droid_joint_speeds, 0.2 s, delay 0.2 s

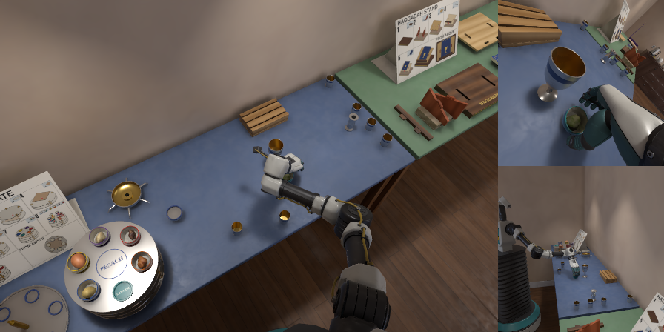R joints -1 58 76 23 -87 105, 294 -709 45, 0 0 -100, -38 -92 0, 71, tips 15 4 124, 21 90 125, 4 90 125, -13 91 122, -28 93 108. Torso joints 342. Base. Camera 217 35 1268, 16 -50 -85, -95 -33 2

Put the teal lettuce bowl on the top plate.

[0.03, -0.05, -0.05, -0.06, 0.03, -0.02, 0.25, 0.000, 0.000, 0.000, 0.000, 0.000, 0.000, 0.000, 0.000, 0.000, 0.000, 0.000, 0.000, 0.000, 0.000, 0.000, 0.000, 0.000, 0.000, 0.00]
